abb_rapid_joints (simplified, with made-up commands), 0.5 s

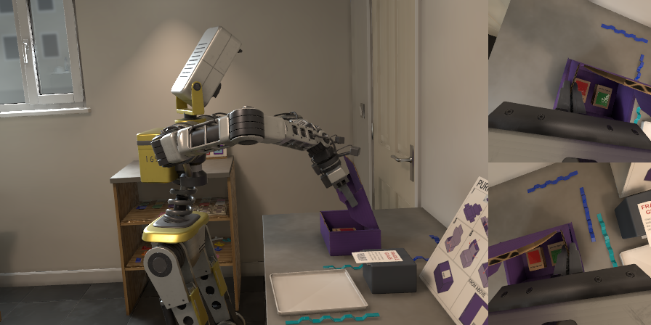R joints 107 28 -114 95 78 -57 64, 557 -93 161, 47 9 -88, 17 -99 -1, 2. L joints 88 30 -89 104 59 -90 92, 510 105 160, 47 12 -88, 29 -96 2, 2. Torso joints 458. Base. Camera 613 -1615 565, -24 96 -18, 97 23 -6
T_ROB_R: MoveAbsJ [107.1,28.1,-114.4,95.3,77.6,-57.0,63.7], v10, fine, tool0;
T_ROB_R: g_MoveTo 2.1;
T_ROB_L: MoveAbsJ [87.9,29.6,-89.2,104.3,59.4,-89.9,91.8], v10, fine, tool0;
T_ROB_L: g_MoveTo 2.0;
Set_torso [457.9];
Set_base [0.0,0.0,0.0];

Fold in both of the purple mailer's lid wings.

T_ROB_R: MoveAbsJ [95.2,37.4,-117.9,115.3,24.2,-57.1,98.3], v200, fine, tool0;
T_ROB_R: g_MoveTo 0.0;
T_ROB_L: MoveAbsJ [81.3,27.2,-103.0,118.0,25.8,-96.5,111.7], v150, fine, tool0;
T_ROB_L: g_MoveTo 0.0;
Set_torso [461.1];
Set_base [0.0,0.1,0.0];
